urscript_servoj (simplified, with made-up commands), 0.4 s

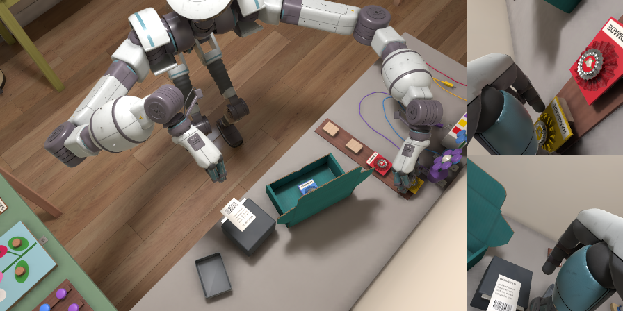R joints 129 56 -55 114 73 -90 43, 723 -227 1190, 18 4 -98, 97 18 18, 22, tips 21 29 153, 22 87 155, 9 54 94. L joints 118 53 -73 75 95 -55 -61, 962 377 930, 46 18 -87, -37 93 0, 42, tips 21 -15 153, 21 -100 155, 8 -54 93. Torso joints 290. Base. Camera 1204 -339 2274, -41 15 -90, 46 89 -6
right: servoj([2.2530, 0.9717, -0.9593, 1.9851, 1.2730, -1.5754, 0.7439])
right: rq_move(209)
right: set_thumb([0.021, 0.029, 0.153])
right: set_index([0.022, 0.087, 0.155])
right: set_middle([0.009, 0.054, 0.094])
left: servoj([2.0597, 0.9199, -1.2704, 1.3020, 1.6597, -0.9557, -1.0589])
left: rq_move(165)
left: set_thumb([0.021, -0.015, 0.153])
left: set_index([0.021, -0.100, 0.155])
left: set_middle([0.008, -0.054, 0.093])
set_torso([0.290])
set_base([0.000, 0.000, 0.0000])

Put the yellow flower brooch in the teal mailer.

right: set_thumb([0.021, 0.028, 0.153])
right: set_index([0.022, 0.088, 0.155])
right: set_middle([0.009, 0.055, 0.093])
left: servoj([2.0599, 0.9178, -1.2701, 1.3013, 1.6580, -0.9560, -1.0573])
left: rq_move(181)
left: set_thumb([0.021, -0.021, 0.153])
left: set_index([0.021, -0.098, 0.155])
left: set_middle([0.008, -0.054, 0.092])
